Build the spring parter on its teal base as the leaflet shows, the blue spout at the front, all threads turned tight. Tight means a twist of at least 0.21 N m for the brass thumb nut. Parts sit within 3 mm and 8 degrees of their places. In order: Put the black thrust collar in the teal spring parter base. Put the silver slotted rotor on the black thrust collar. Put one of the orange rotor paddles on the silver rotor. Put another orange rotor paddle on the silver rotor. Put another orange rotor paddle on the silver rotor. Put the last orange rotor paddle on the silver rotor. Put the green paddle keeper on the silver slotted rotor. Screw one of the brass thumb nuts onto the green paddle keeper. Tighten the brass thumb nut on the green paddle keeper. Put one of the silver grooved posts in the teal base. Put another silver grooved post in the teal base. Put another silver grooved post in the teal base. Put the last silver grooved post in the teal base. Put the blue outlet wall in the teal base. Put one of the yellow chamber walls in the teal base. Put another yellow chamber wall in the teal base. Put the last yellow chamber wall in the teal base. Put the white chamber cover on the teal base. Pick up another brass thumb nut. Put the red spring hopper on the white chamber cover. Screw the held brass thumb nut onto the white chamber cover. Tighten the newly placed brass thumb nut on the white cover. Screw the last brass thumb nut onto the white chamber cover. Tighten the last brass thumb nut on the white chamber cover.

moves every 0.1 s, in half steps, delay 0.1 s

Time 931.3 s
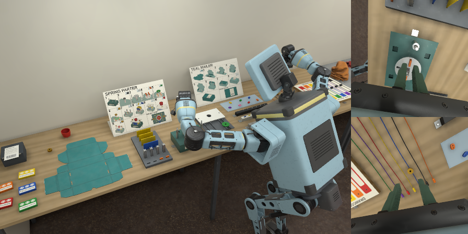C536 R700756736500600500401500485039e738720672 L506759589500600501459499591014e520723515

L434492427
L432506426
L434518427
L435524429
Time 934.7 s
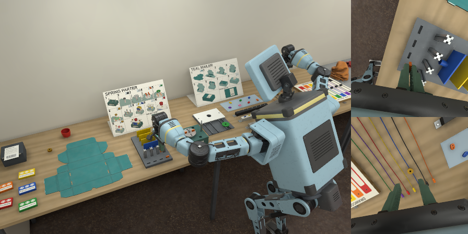C536 R700756736500600500401500485039e738721672 L477771556500600501436499577005e523729496

L544430554497448500500e493474533
L554446567500448500500e492476539
L560462575500448500500
L564472579500448500500
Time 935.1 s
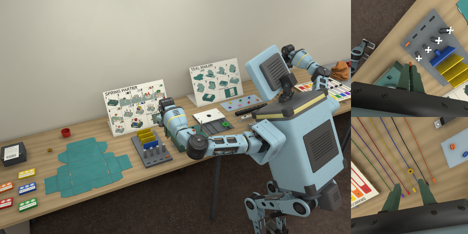C536 R700756736500600500401500485039e738721672 L488759570500600500412500547005e522724504

L565480581500446500500
L566486578500446500500
L566488578501448502500
L565494581501448502500e499486561
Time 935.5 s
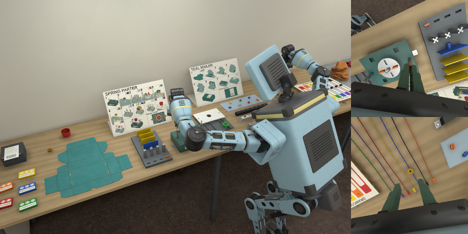C536 R700756736500600500401500485039e738721672 L504754590499600500400499503005e520721516

L560516575500448500500e501488557
L554540567500446500500
L538566546502448499500
L520580525502456499500
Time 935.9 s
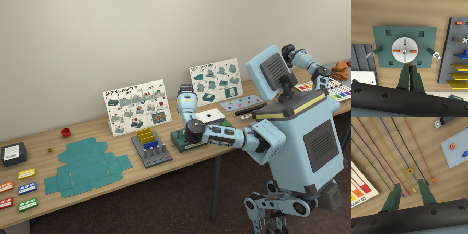C536 R700756736500600500401500485039e738721672 L514763602500600499405500469005e520722527

L507566509501474502500
L501546502
L499520498
L499506498
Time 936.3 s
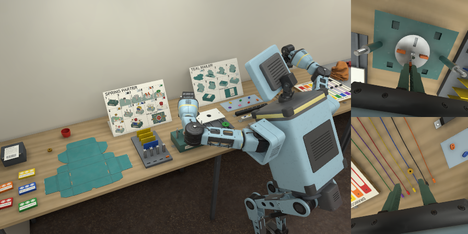C536 R700756736500600500401500485039e738721672 L514773603499600500409499458005e520726527

L500500500
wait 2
L500504500502502499500
L500508497503502498500
L500510497
L499510498
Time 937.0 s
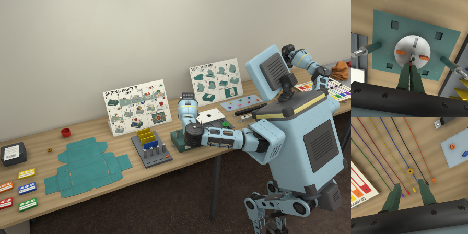C536 R700756736500600500401500485039e738721672 L515775603500600501409501459005e520727526

L500510500
L500510500
hold
hold
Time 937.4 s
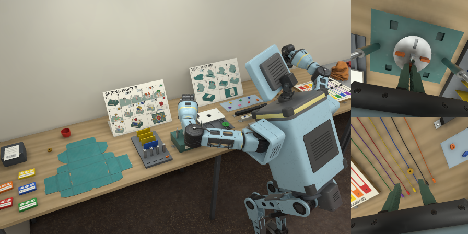C536 R700756736500600500401500485039e738721672 L515777603501600501409501459005e519728526

hold
L500500500500500500510
L500500500500500500509
hold
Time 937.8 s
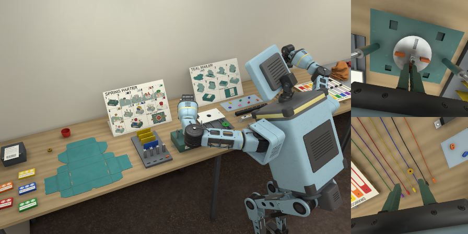C536 R700756736500600500401500485039e738721672 L514777603501600501409501459015e519728526

hold
hold
hold
L500476500500502500500
L499450498500506500500e501478502
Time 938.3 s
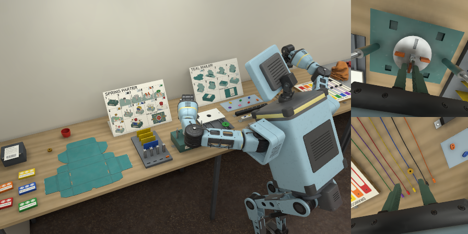C536 R700756736500600500401500485039e738721672 L514775603501600501408501460014e519727526

L490428487500526500500e501470494
L480420470500548500500e502472483
L465436449499558498500e501484462
L452464428499560498500e501492446
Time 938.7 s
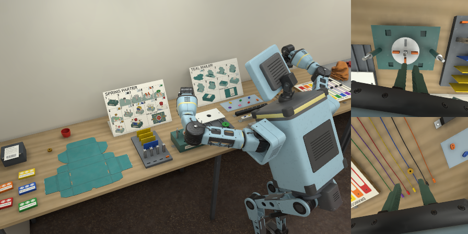C536 R700756736500600500401500485039e738721672 L509759595501600501400501495014e520722522

L443488420500560500500
L442508419500560500500
L442518419500562500500
L443526417500560500500
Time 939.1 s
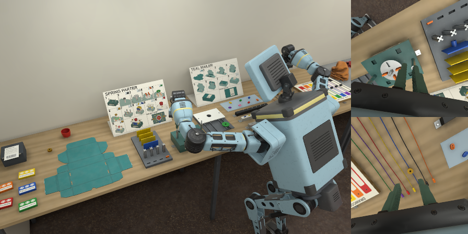C536 R700756736500600500401500485039e738721672 L498760579501600501406501534014e521724507

L446532420500560500500
L448540426500560500500
L454556434498560501500
L463570445498560501500
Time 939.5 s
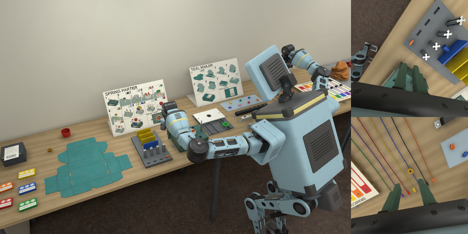C536 R700756736500600500401500485039e738721672 L487769562501600500431500572014e523729496

L477580467500554500500
L488582484500546500500e505510484
L494566492500528500500
L499540498501510502500
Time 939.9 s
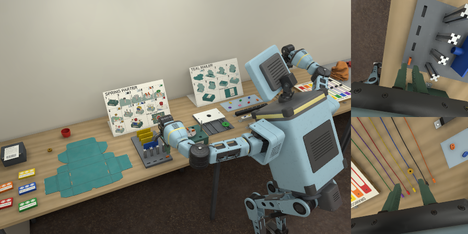C536 R700756736500600500401500485039e738721672 L483786557501600500458500591014e525731492

L502522499
hold
hold
L501508502
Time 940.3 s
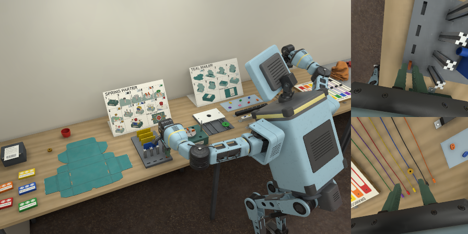C536 R700756736500600500401500485039e738721672 L483788557500600500459500591014e525732492

L501518502500498500500
L500520503
L498516501
L500508500
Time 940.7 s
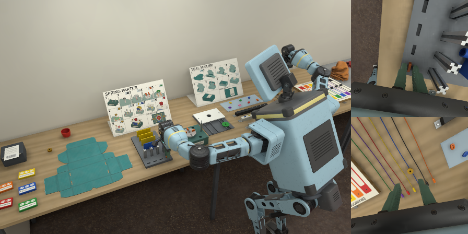C536 R700756736500600500401500485039e738721672 L483792557500600500458500591014e525733492

hold
hold
L500500500500500500486
hold
hold
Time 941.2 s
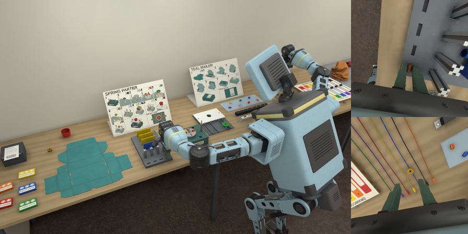C536 R700756736500600500401500485039e738721672 L483792557500600500458500591006e525733492

hold
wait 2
L500474500500498500500
L504450505500492500500
L527440525500464500500
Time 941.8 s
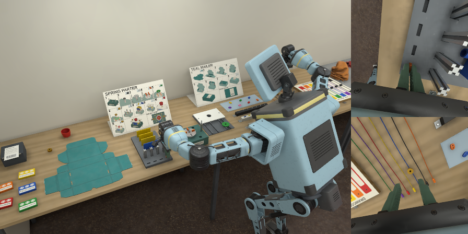C536 R699756736500600500401500485039e738721672 L483789557500600500457500590005e525732492

L550444545500434500500
L563452558498420501500
L567464560498420501500e489486534
L569468563500418500500e488480537
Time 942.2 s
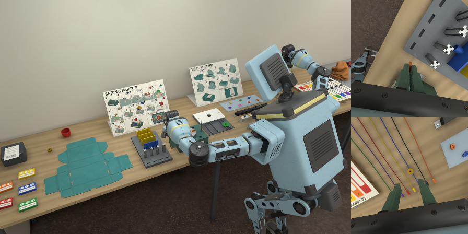C536 R700756736500600500401500485039e738721672 L496777569499600500415500553005e523730497

L571466566500416500500
L571466566500414500500
L570470564500416500500
L567484560500420500500
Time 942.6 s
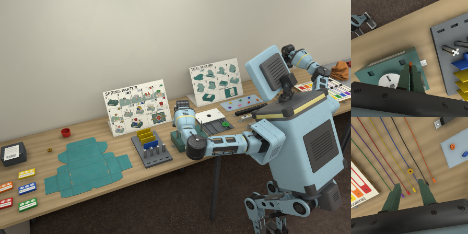C536 R700756736500600500401500485039e738721672 L512769583500600499400500493005e520726508

L560500555500426500500
L539520533502454499500
L513530510502482499500e499502508
L499524498500496500500
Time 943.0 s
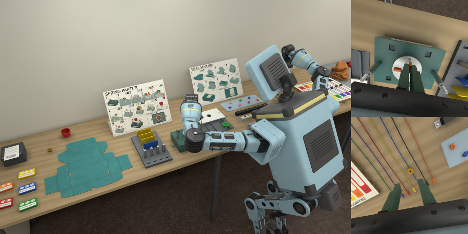C536 R700756736500600500401500485039e738721672 L520772591500600500409500459005e520726515

L499508498
hold
hold
hold
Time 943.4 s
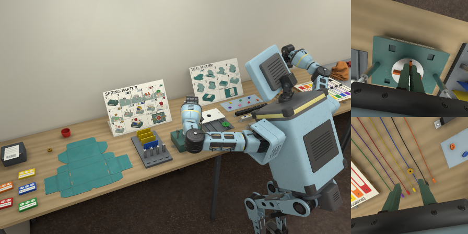C536 R700756736500600500401500485039e738721672 L520773591500600500409500458005e520726515

L497504500502502499500
L497506500504504499500
L500508500
L500508500
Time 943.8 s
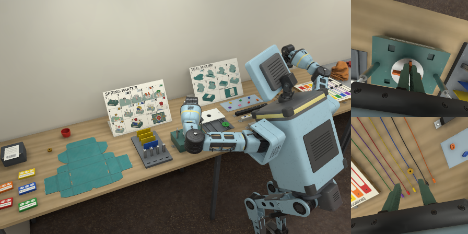C536 R700756736500600500401500485039e738721672 L520775591501600502408501460005e520727514

L499510498
L499510498
L500510500
hold
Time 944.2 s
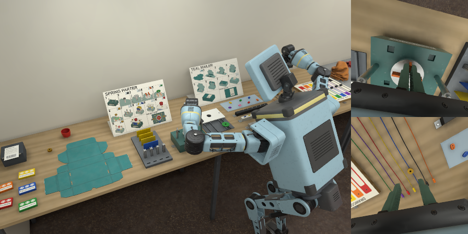C536 R700756736500600500401500485039e738721672 L520776591500600502409501460005e520728513

hold
L500500500500500500510
L500500500500500500509
hold
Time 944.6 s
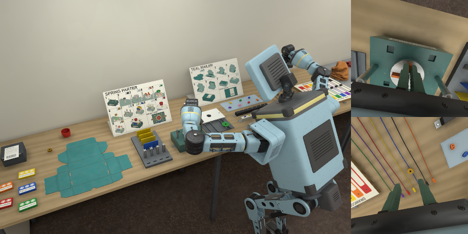C536 R700756736500600500401500485039e738721672 L520777591500600502409501460014e520728514

hold
hold
hold
hold
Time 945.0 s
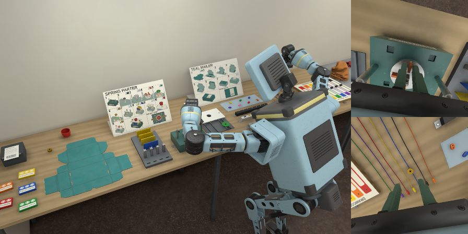C536 R700756736500600500401500485039e738721672 L520777591500600502409501460014e520728514

hold
hold
L500478500500502500500
L501452502500506500500
L516432511500522500500
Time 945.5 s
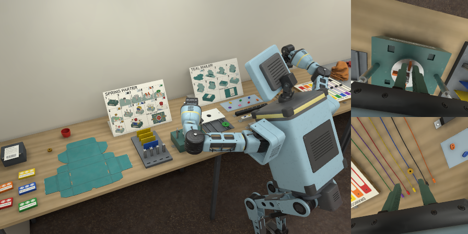C536 R700756736500600500401500485039e738721672 L520772591500600502408501462014e520726514

L534424524500538500500
L555440541498544501500e502470552
L570466552498546501540e505472565
L581486559500548500540
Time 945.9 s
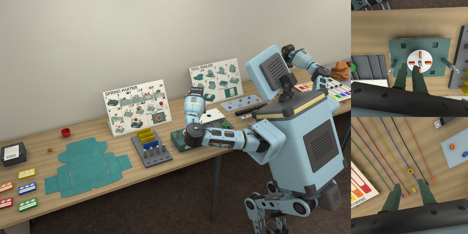C536 R700756736500600500401500485039e738721672 L531759599500600501400500492014e520720524

L581498559500546500540
L579504560499544498535
L579508560499546498500e518492579
L581510559500546500500
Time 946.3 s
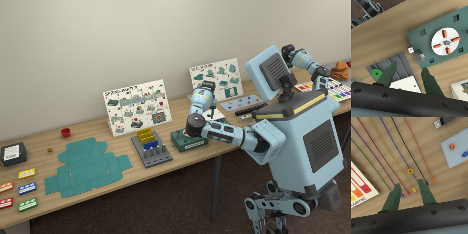C536 R700756736500600500401500485039e738721672 L549759613501600500404501528063e523719542

L580510557500544500500
L578510558502544499500
L579512560502546499500e536498576
L577522557500546500500
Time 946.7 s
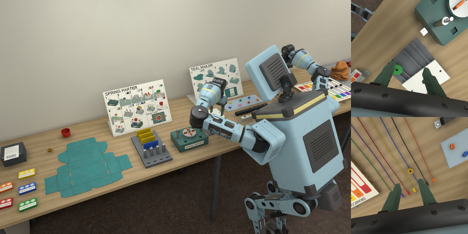C536 R700756736500600500401500485039e738721672 L566762626501600500419501559063e530719559

L573536552500546500500
L560558545500546500500
L544574534500544500500
L528584519500540500500e515542526
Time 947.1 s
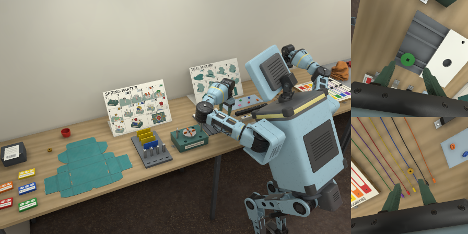C536 R700756736500600500401500485039e738721672 L580774636500600499445501583063e537725573

Re500494500 L515584509503534500500e505538509
L504566502503520500500
L500540500
L500520500
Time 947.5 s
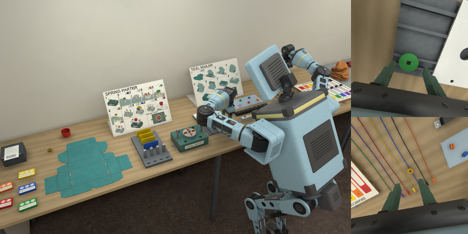C536 R700756736500600500401500485039e738720672 L582788637500600500459500591063e538732574

hold
L500500500
hold
L499502498
L499510498
L502520499
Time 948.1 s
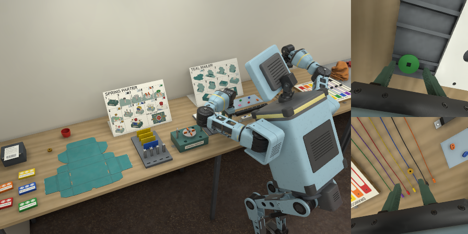C536 R700756736500600500401500485039e738720672 L582789637500600500459500591063e538733574

L502522499
L502518499
L500510500
hold
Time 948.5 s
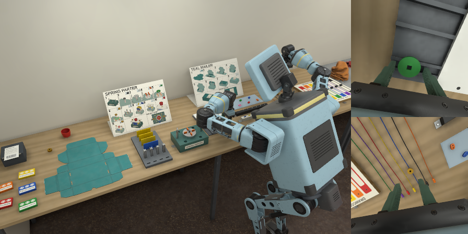C536 R700756736500600500401500485039e738720672 L582793637500600500459500591063e538735574

hold
L500500500
L500500500500500500473
hold
hold
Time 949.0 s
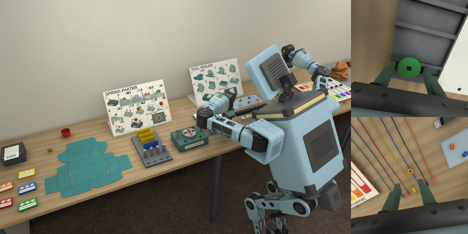C536 R700756736500600500401500485039e738720672 L582793637500600500459500591051e538735574

hold
hold
hold
L500474500
L497446500
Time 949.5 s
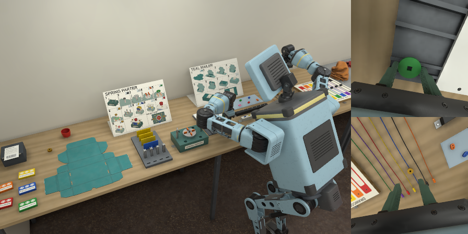C536 R700756736500600500401500485039e738720672 L582789637500600501459500591050e538734574

L488422494e493456491
L475412484e487448480
L455414472
L438430462
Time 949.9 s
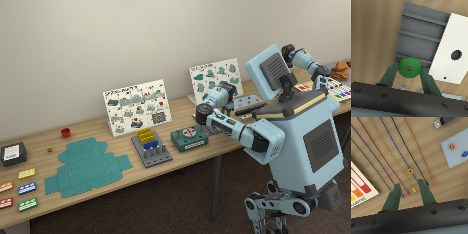C536 R700756736500600500401500485039e739720672 L576773634500600501459499591050e534724569

L423448453497500500500
L419460451
L412468449
Re498500501 L411474447e470490425
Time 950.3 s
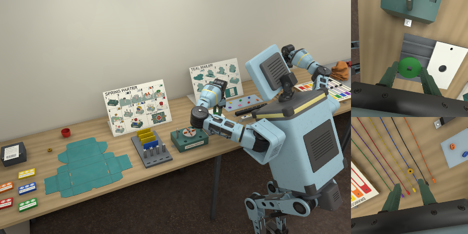C536 R700756736500600500401500485039e739720672 L558763623500600500459500591050e526722554

L413478446e474492427
L413478446e479494430
L411476447
L412480449
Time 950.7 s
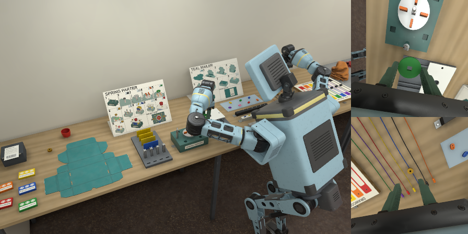C536 R700756736500600500401500485039e739720672 L536758609500600500459500591050e522720538

L411486447
L414498448
L429528457
L445552469
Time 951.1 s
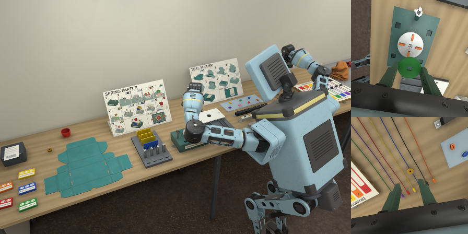C536 R700756736500600500401500485039e739720672 L519761598500600500459500591050e520723525

L471554482e496514475
L492542493
L500520500
hold
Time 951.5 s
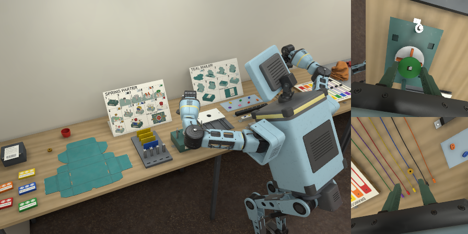C536 R700756736500600500401500485039e738720672 L517768597499600500459500591050e519726521

L500500500
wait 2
L502504499
L502508499
L500510500
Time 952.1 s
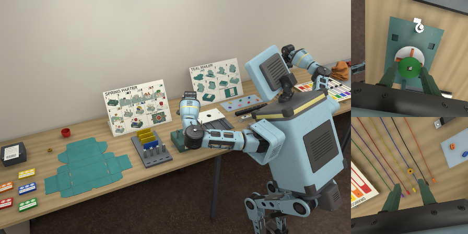C536 R700756736500600500401500485039e738720672 L517769597499600500459500591050e519726521

L500512500
L500512500
L500512500
L502512499
